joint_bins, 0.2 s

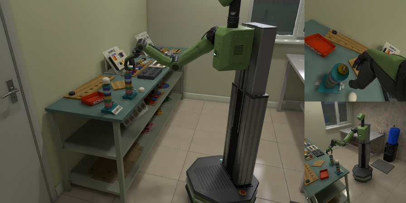R joints 42 26 83 -96 33, 625 -410 212, 0 0 -100, 71 -71 0, 39, tips 14 20 124, 24 74 125, 7 74 125, -10 40 66. Torso joints 727. Base. Camera 715 1330 741, -13 -90 -42, -99 15 -2

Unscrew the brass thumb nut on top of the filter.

125 120 138 127 118 103 128 128 128 128 128 128 128 128 128 128 128 128 128 128 128 128
